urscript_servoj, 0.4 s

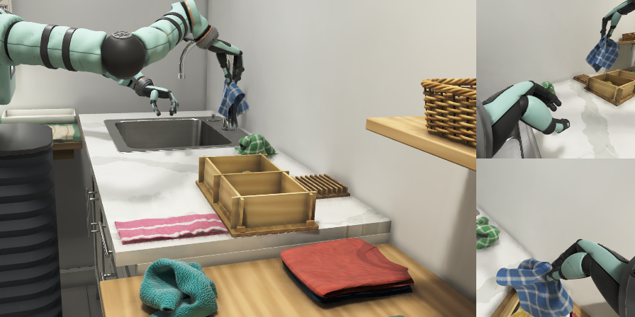R joints 73 47 -49 90 72 -95 84, 618 -163 278, 18 -1 -98, 98 -5 18, 0, tips 10 31 106, 14 43 105, 6 43 108. L joints 50 66 -63 105 83 -16 52, 501 136 140, -2 -73 -69, -97 17 -15, 27, tips 12 -19 105, 18 -58 105, 3 -58 105. Torso joints 361. Base. Camera 167 -1450 443, 33 90 -27, 94 -34 3
servoj([1.2782, 0.8120, -0.8565, 1.5662, 1.2572, -1.6574, 1.4683]) # right
rq_move(255) # right
set_thumb([0.010, 0.031, 0.106]) # right
set_index([0.014, 0.043, 0.105]) # right
set_middle([0.006, 0.043, 0.108]) # right
servoj([0.8683, 1.1564, -1.1062, 1.8321, 1.4503, -0.2850, 0.9108]) # left
rq_move(171) # left
set_thumb([0.012, -0.019, 0.105]) # left
set_index([0.018, -0.058, 0.105]) # left
set_middle([0.003, -0.058, 0.105]) # left
set_torso([0.361])
set_base([0.000, 0.000, 0.0000])

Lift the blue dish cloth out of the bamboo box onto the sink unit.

servoj([1.3134, 0.7750, -0.8810, 1.6527, 1.3089, -1.7824, 1.6150]) # right
rq_move(253) # right
set_thumb([0.014, 0.054, 0.099]) # right
set_index([0.017, 0.029, 0.100]) # right
set_middle([0.004, 0.033, 0.103]) # right
servoj([0.7604, 1.0038, -0.9531, 1.6924, 1.9646, -0.3034, 0.4647]) # left
rq_move(172) # left
set_thumb([0.012, -0.020, 0.105]) # left
set_index([0.018, -0.059, 0.105]) # left
set_middle([0.003, -0.059, 0.105]) # left
set_base([0.000, 0.000, 0.0001])
